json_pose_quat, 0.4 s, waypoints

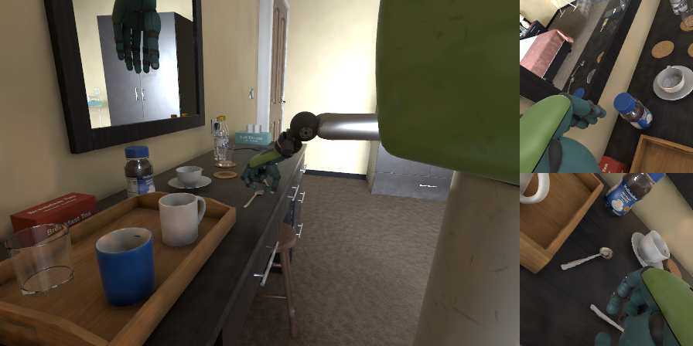R 564 -37 63, 13 -6 -99, 73 68 5, 12, tips 17 28 106, 18 66 107, 6 44 74, -10 40 66, -21 39 60. L 577 231 378, 0 0 -100, -100 -7 0, 96, tips 15 12 123, 21 -106 124, 4 -106 125, -13 -107 122, -28 -104 102. Camera -56 310 324, 84 -46 -28, -48 -88 3
{"right": {"position": [0.564, -0.037, 0.063], "rotation": [0.070, 0.399, 0.914, -0.003], "gripper": 0.012, "thumb": [0.017, 0.028, 0.106], "index": [0.018, 0.066, 0.107], "middle": [0.006, 0.044, 0.074], "ring": [-0.010, 0.040, 0.066], "little": [-0.021, 0.039, 0.060]}, "left": {"position": [0.577, 0.231, 0.378], "rotation": [0.000, 0.733, -0.680, 0.000], "gripper": 0.096, "thumb": [0.015, 0.012, 0.123], "index": [0.021, -0.106, 0.124], "middle": [0.004, -0.106, 0.125], "ring": [-0.013, -0.107, 0.122], "little": [-0.028, -0.104, 0.102]}}

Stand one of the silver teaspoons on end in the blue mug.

{"right": {"position": [0.611, -0.047, 0.059], "rotation": [0.069, 0.395, 0.916, -0.003], "index": [0.017, 0.067, 0.107], "middle": [0.006, 0.044, 0.075], "ring": [-0.010, 0.040, 0.067], "little": [-0.022, 0.039, 0.060]}}
